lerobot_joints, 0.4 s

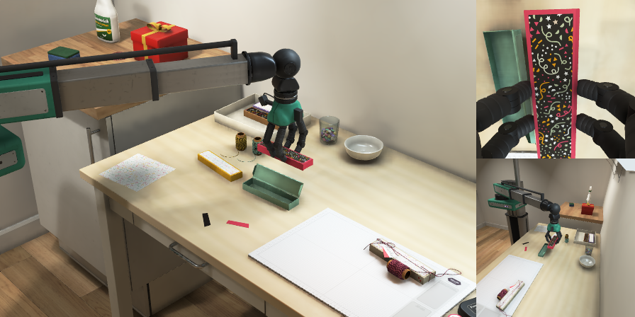R joints -62 203 203 0 -90 -31, 470 781 863, 0 0 -100, -4 100 0, 35, tips 18 -26 146, 18 25 146, -18 25 146, -18 -26 146. Torso joints 779. Camera 1644 -443 1790, -65 58 -49, 68 73 -2
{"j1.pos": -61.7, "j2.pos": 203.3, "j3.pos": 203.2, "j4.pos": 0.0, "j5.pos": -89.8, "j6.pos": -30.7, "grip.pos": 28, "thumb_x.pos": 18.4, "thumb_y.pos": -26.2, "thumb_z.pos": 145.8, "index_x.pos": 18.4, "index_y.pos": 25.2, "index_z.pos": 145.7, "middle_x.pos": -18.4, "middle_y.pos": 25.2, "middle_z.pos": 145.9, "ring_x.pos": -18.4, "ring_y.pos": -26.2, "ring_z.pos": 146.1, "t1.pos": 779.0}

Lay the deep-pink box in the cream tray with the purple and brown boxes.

{"j1.pos": -68.0, "j2.pos": 207.3, "j3.pos": 207.3, "j4.pos": 0.0, "j5.pos": -89.8, "j6.pos": -25.0, "grip.pos": 16, "thumb_x.pos": 18.4, "thumb_y.pos": -19.8, "thumb_z.pos": 144.0, "index_x.pos": 18.4, "index_y.pos": 15.0, "index_z.pos": 143.1, "middle_x.pos": -18.4, "middle_y.pos": 15.8, "middle_z.pos": 143.4, "ring_x.pos": -18.4, "ring_y.pos": -16.1, "ring_z.pos": 143.9, "t1.pos": 779.0}
